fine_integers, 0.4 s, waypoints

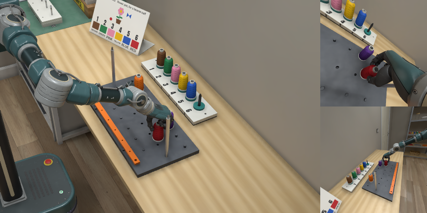R 479 -481 882, -1 1 -100, 100 -6 -1, 35, tips 15 20 125, 24 69 126, 6 71 125, -10 40 65, -21 39 59. Base. Camera -129 -1621 2140, 35 66 -67, 89 -45 2
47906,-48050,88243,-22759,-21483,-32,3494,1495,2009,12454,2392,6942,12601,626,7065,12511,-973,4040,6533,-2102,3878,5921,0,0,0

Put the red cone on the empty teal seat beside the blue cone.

48022,-48047,90076,-22761,-21485,-33,1867,1592,3404,12199,2297,6052,12412,627,6475,12321,-970,4035,6119,-1996,3983,5436,8,1,-1
